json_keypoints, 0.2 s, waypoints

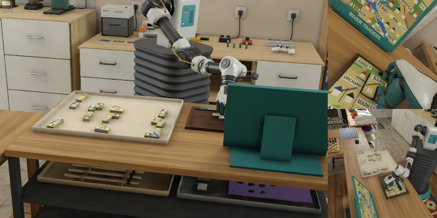R 672 -290 33, 0 0 -100, 66 -75 0, 13, tips 18 27 107, 18 65 108, 6 45 63, -10 43 56, -22 42 51. Base. Camera 1817 -1572 708, -72 60 -35, 63 78 3
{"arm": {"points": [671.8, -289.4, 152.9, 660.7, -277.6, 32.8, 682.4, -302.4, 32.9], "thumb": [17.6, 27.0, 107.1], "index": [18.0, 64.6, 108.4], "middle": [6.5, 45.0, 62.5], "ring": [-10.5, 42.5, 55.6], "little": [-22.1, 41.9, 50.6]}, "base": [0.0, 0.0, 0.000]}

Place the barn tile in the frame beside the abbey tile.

{"arm": {"points": [670.3, -292.1, 149.5, 666.4, -282.1, 29.5, 679.4, -297.3, 29.5], "thumb": [18.3, 36.7, 102.4], "index": [19.9, 52.8, 102.4], "ring": [-9.8, 42.1, 56.0], "little": [-21.7, 41.9, 50.6]}, "base": [0.2, 0.2, 0.000]}
